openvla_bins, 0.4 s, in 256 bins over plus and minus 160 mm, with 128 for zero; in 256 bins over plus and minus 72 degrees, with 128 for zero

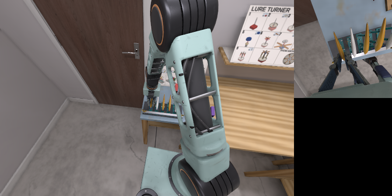R 29 38 777, 0 59 81, 99 11 -8, 13. Base. Camera 740, 0 -59 -81

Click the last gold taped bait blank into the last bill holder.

128 132 134 129 127 129 0 128 128 128
